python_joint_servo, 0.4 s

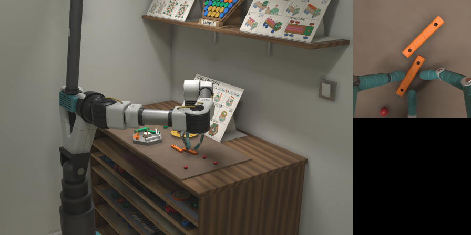R joints 99 59 -86 106 -89 95 -142, 506 -238 39, 0 -1 -100, 99 15 0, 30, tips 0 -21 199, 19 11 199, -19 11 199. Torso joints 248. Base. Camera -832 -1755 863, 60 73 -32, 77 -64 0
arm.servo_j([1.722, 1.024, -1.496, 1.846, -1.547, 1.662, -2.470])
arm.gripper.move(0.030)
arm.move_thumb(0.000, -0.021, 0.199)
arm.move_index(0.019, 0.011, 0.199)
arm.move_middle(-0.019, 0.011, 0.199)
torso.move(0.248)
base.move(0.000, 0.000, 0.000)

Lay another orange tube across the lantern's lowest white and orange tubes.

arm.servo_j([1.693, 1.033, -1.502, 1.852, -1.568, 1.627, -2.483])
arm.gripper.move(0.018)
arm.move_thumb(0.000, -0.014, 0.199)
arm.move_index(0.012, 0.008, 0.199)
arm.move_middle(-0.013, 0.008, 0.199)
